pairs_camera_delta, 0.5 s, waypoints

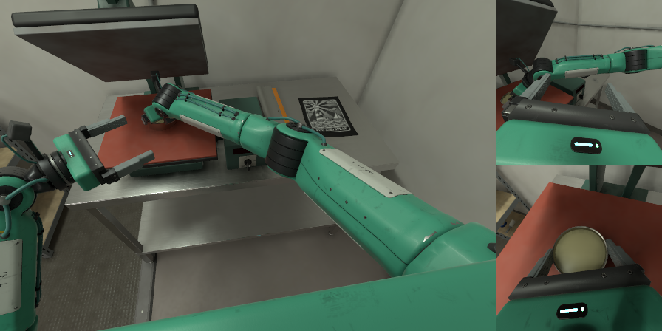R -310 -178 817, -46 -1 89, 77 -50 40, 102. L -238 -56 478, 74 -47 48, 66 65 -38, 110. Camera 675, 0 -63 -78

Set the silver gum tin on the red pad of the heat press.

R: position x=+0 y=+3 z=+3 grip=+8 | L: position x=+0 y=+0 z=+0 rotation rx=+0.1 ry=-0.1 rz=+0.0
